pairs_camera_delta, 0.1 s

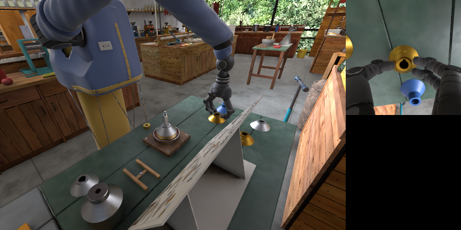R 233 -1 807, 3 85 52, -57 -41 71, 40, tips 0 -32 158, 15 30 160, -15 31 160. Base. Camera 452, -3 -85 -52

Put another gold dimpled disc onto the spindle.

position x=+0 y=+0 z=+0 grip=-17 thumb thumb_x=+0 thumb_y=+13 thumb_z=+0 index index_x=+0 index_y=-12 index_z=+0 middle middle_x=+0 middle_y=-12 middle_z=+0 | base forward=+0 left=+0 turn_left=+0.0
